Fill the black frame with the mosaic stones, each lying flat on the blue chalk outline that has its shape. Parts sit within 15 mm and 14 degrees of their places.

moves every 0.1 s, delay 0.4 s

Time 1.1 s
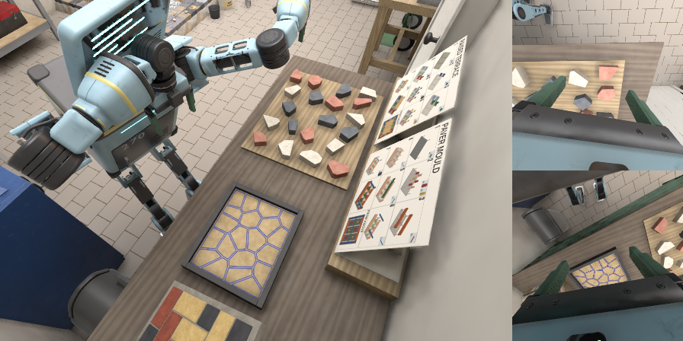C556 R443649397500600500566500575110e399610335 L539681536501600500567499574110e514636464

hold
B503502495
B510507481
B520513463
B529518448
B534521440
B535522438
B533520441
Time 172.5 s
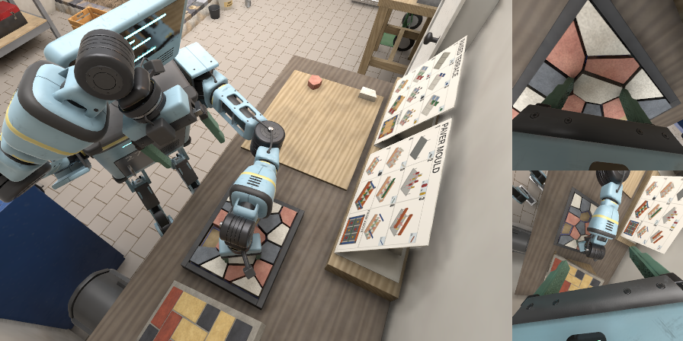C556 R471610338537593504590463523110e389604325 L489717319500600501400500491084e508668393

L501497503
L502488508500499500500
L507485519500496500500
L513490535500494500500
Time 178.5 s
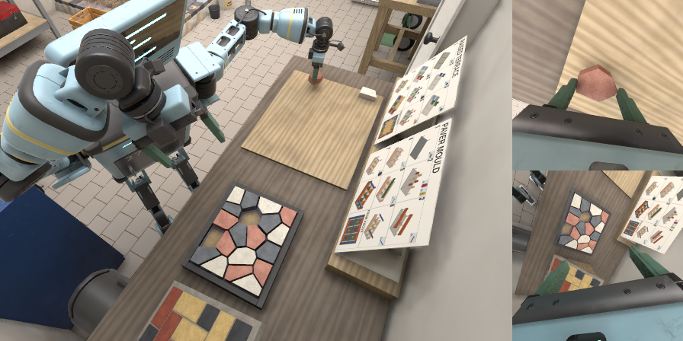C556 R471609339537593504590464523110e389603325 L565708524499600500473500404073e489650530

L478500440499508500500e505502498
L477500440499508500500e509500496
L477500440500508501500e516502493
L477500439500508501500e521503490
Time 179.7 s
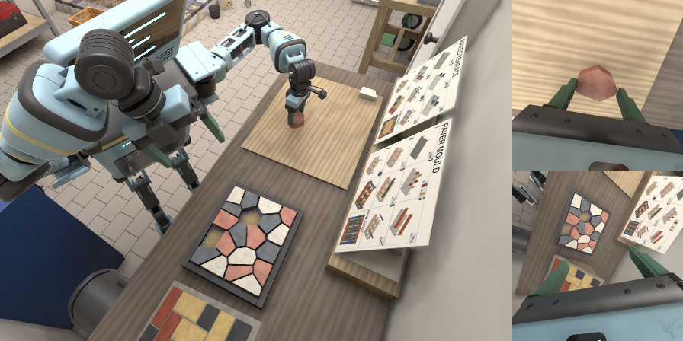C556 R471610338537593504590464523110e389603325 L535705447500600501441500419073e506652519

L475500442500508500500
L475500441500508500500e531517436
L475500442499508500500e523512433
L474499442499508500500e517510432
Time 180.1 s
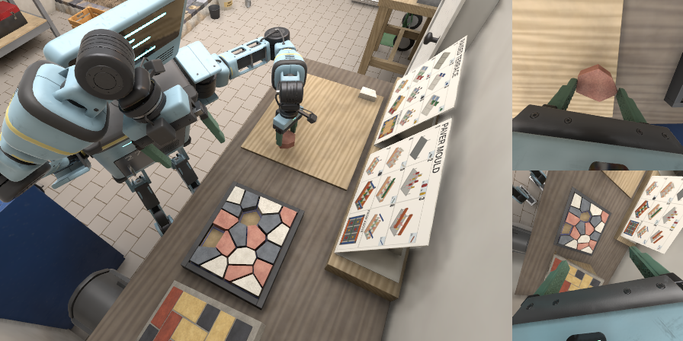C556 R471610338537593504590464523110e389603325 L524705422499600501431500427073e524659498

L474499442500508500500
L474499443500508500500
L473500442499508500500e498501434
L473502444499508500500e494493439
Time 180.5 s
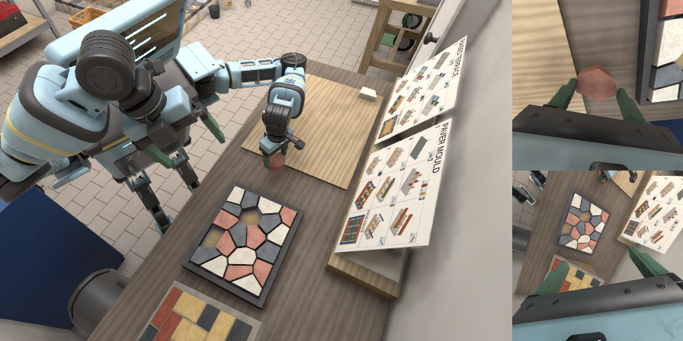C556 R471609338537593504590463523110e389603325 L513706396500600501423501436073e535666468

L475503448499507500500e490494445
L479505454500506500500e487499451
L484504465500505500500
L489503477499504500500
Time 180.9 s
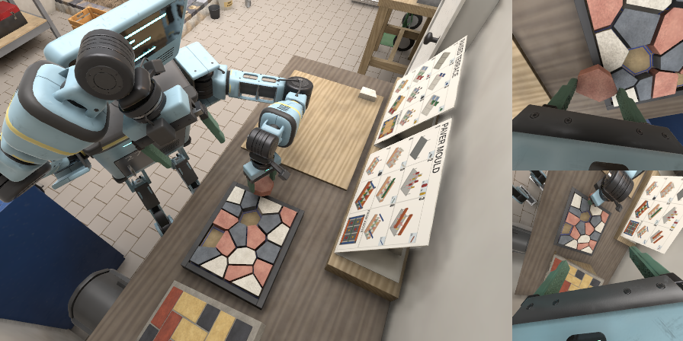C556 R471609338537593504590464523110e389603325 L503706374500600501417501445073e535668446

L495500488
hold
hold
hold
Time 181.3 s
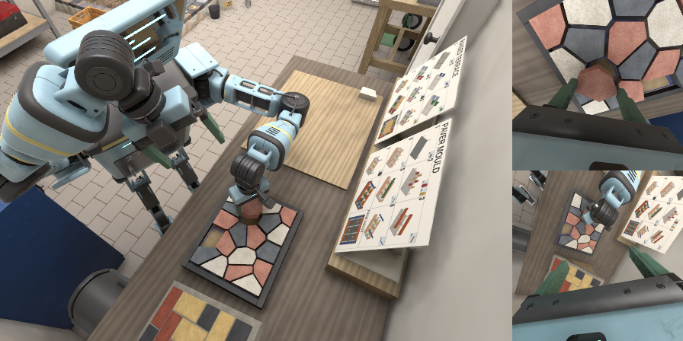C556 R471610338537593504590464523110e389604325 L494708355501600501412501453073e529667422

L500503500
L500508500
L501517501
L501523501
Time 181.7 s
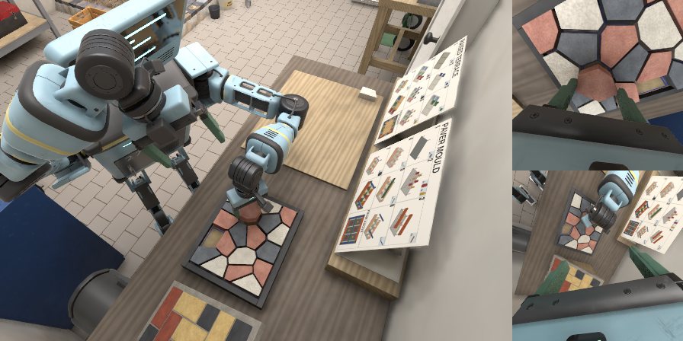C556 R471610338537593504590463523110e389604325 L494708355501600501412501453073e529667422

L500518501
L500508500
hold
L500500500
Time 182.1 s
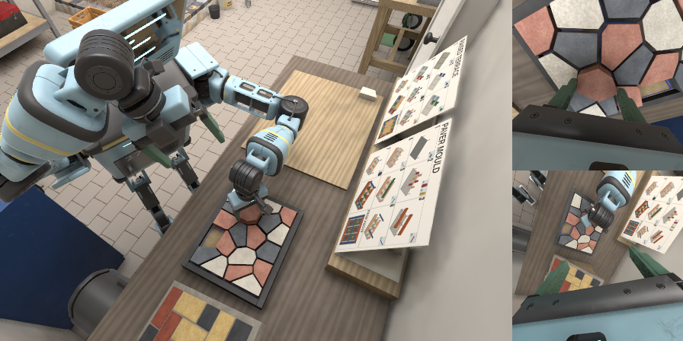C556 R471610338537593504590463523110e389604325 L494714355501600501412501453073e529669422

hold
hold
L500500500500500500510
L500500500500500500506
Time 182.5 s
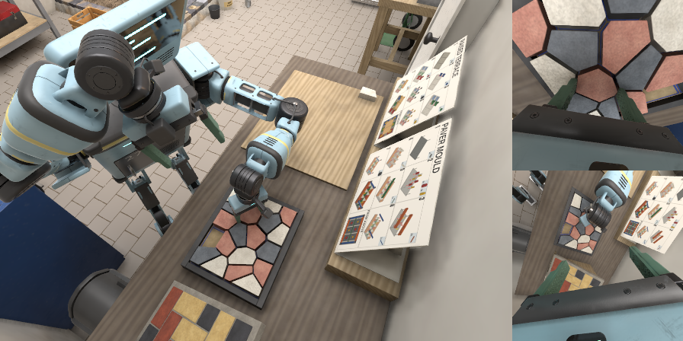C556 R471610338537593504590463523110e389604325 L494718355501600501412501453073e529671423

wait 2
L501495503
L504486508500501500500
L511484519500502500500
L520491533500503500500
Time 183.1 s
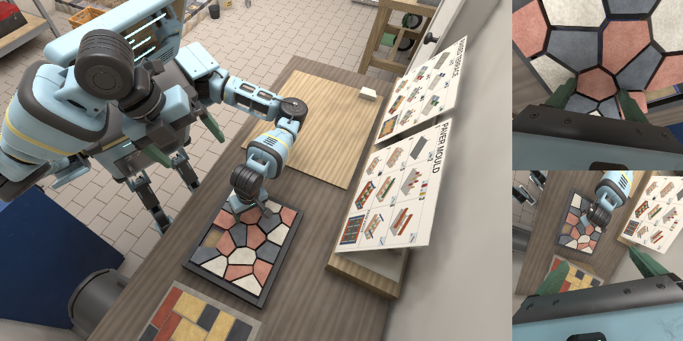C556 R471610338537593504590463523110e389604325 L494718355501600501412501453079e529671423

L528497545500504500511
L532499552500504500500
L533500555500505500500e507493565
L533500556501505500500
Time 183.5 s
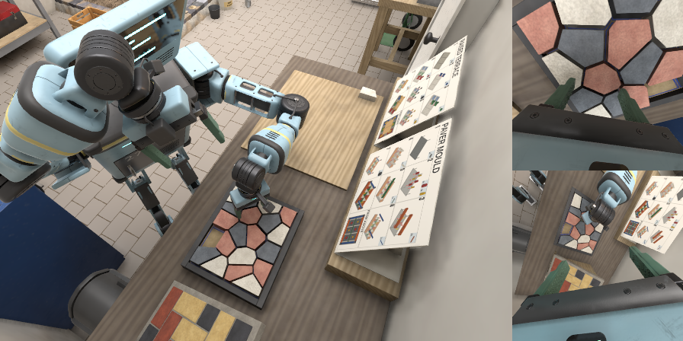C556 R471610338537593504590463523110e389604325 L496713359501600500411501454079e531669427

L533500555501504500500
L533500555500504500500
L533500555500505500500
L533500555501505500500
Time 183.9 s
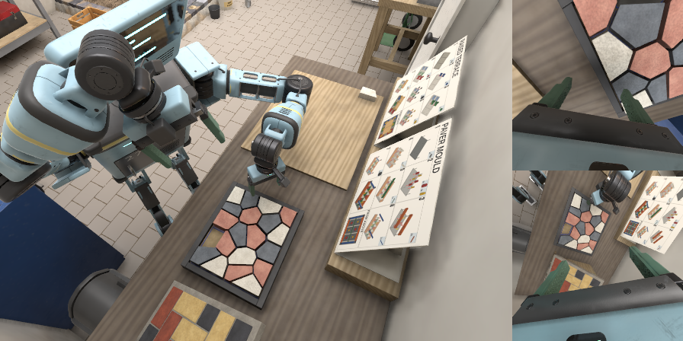C556 R471610338537593504590463523110e389604325 L511712384500600500408500461090e536667460

L533500555501505500500
L534500555500504500500
L534500555500504499500
L533500555501505499500
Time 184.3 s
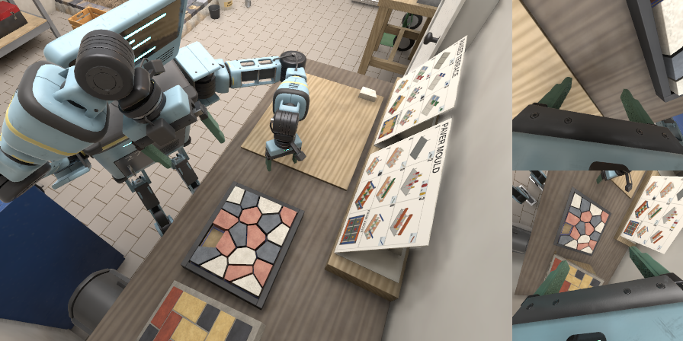C556 R471610338537593504590463523110e389604325 L524712405500600500406500467090e532664481

L533500555501505500500e473490533
L533500555500505500500e476494525
L534499555500505500500
L534499555501505500500
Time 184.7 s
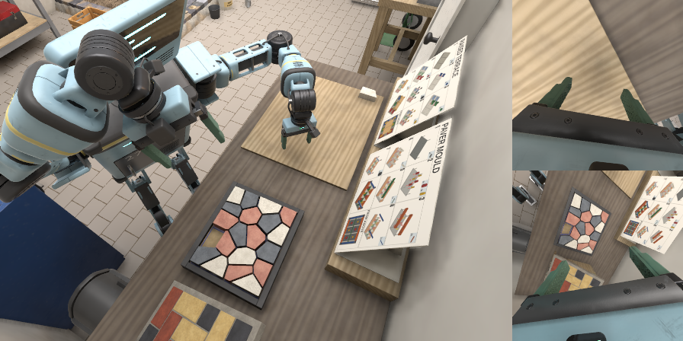C556 R471610338537593504590463523110e389604325 L541712432500600500403500474090e517657508

L533500555501505499500
L533500555500505499500e489498509
L533500555500505500500e494501505
L533500555500504500500e499501501
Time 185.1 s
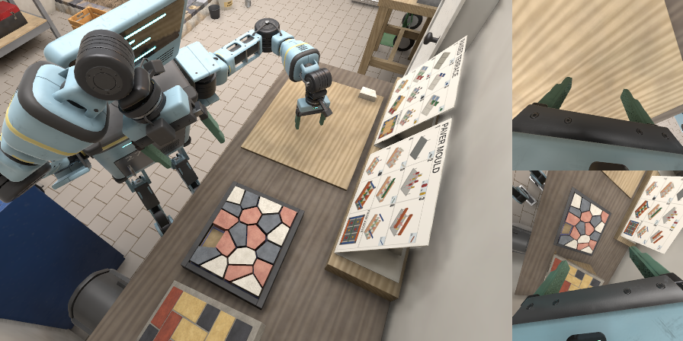C556 R471610338537593504590463523110e389604325 L556712456499600500402499481090e508654517

L533500555501504500500e504502497
L534500555501505500500
L532501551501505500500
L530501548501504499500
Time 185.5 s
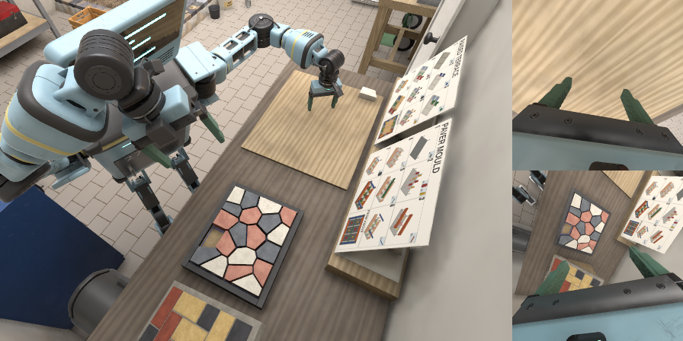C556 R471610338537593504590463523110e389604325 L569712477499600499401499487090e505653520

L524500538500504499500
L517500527
L511501516501502500500
hold
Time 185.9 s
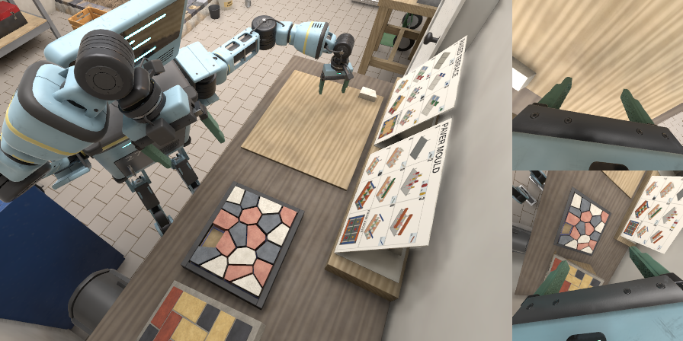C556 R471610338537593504590463523110e389604325 L583712501498600500400498494090e508654517

hold
hold
L500500500
B500502499
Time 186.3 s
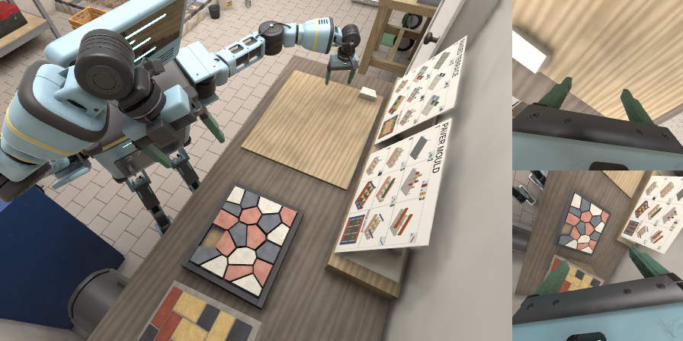C556 R471610338537593504590463523110e389604325 L591712514499600499400499498090e515656511

B499507496
B499514492
B498520487
B498526484
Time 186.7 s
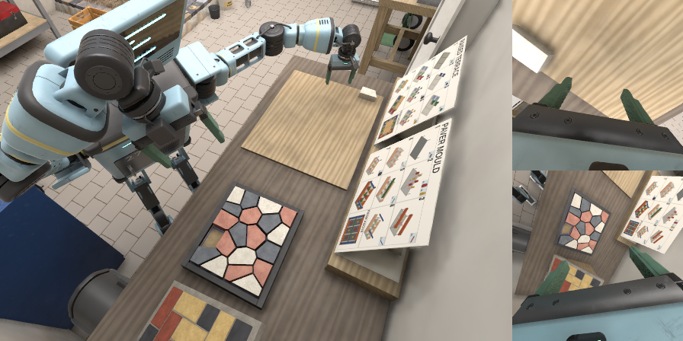C556 R471610338537593504590463523110e389604325 L591712514499600500400499498090e515656511

B497530481
B497533480
B497533480
B498532481
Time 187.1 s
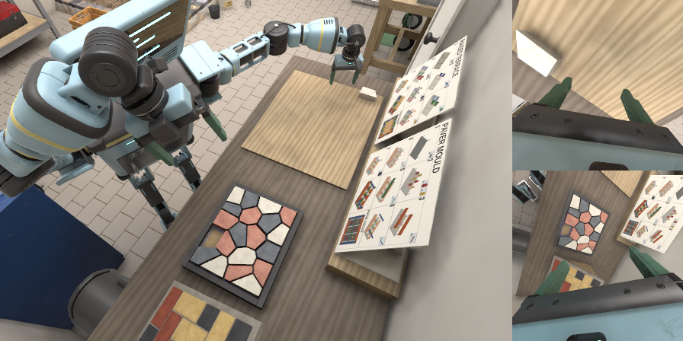C556 R473610340537593504591463521110e391604329 L597712513499600500400499500090e520656512

B498529482
B498524485
B498519488
B499512492
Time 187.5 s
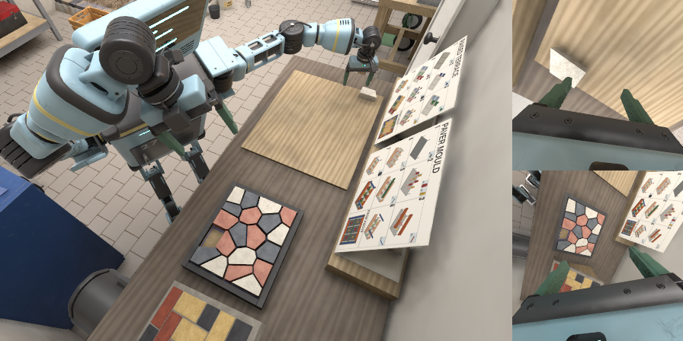C556 R478610346537593501592463516110e395604339 L612712511499600500400499506090e535656514

B499505496
hold
hold
hold
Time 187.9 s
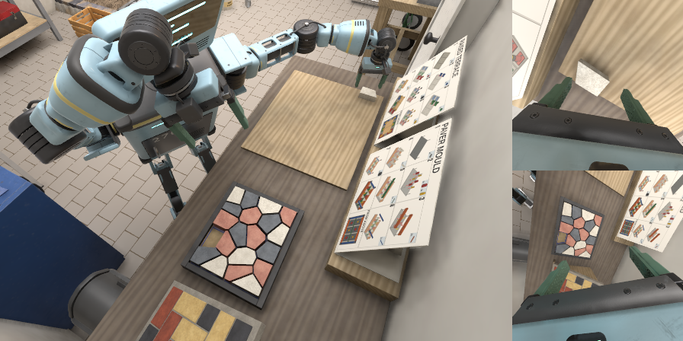C556 R483610350537593499592464511110e399604347 L625713508499600500401499511090e549656514

hold
hold
hold
hold
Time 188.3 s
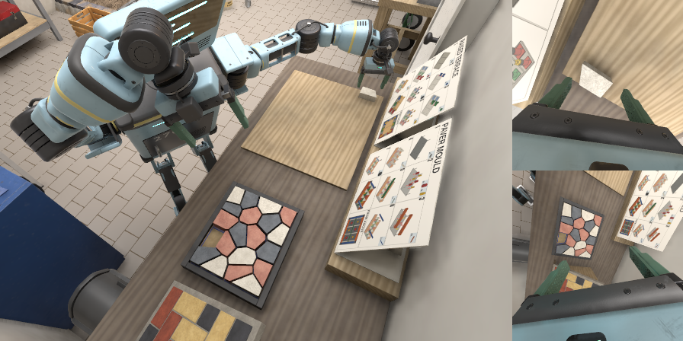C556 R482610349537593499592463511110e399604347 L625712507499600500401499512090e549656514

L500512500
L501523500
L501521500
L501513500
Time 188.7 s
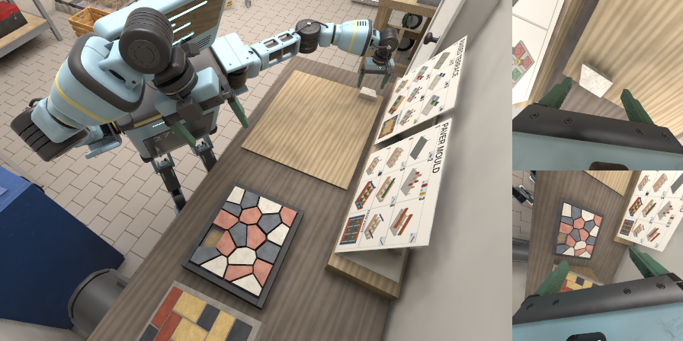C556 R482610349537593499592463511110e399604347 L625712507499600500401499512090e549656514

L500506500
L500503500500500500469
L500501500
hold
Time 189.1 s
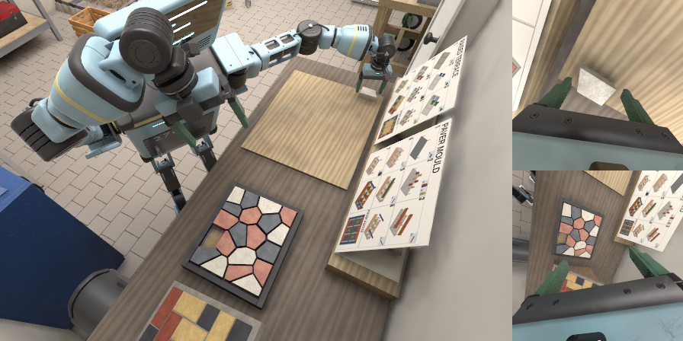C556 R482610350537593499592463511110e399604348 L626720507499600500401499512090e549657514

hold
L500498500500500500490
L499486499500500500490
L497473497500502500500
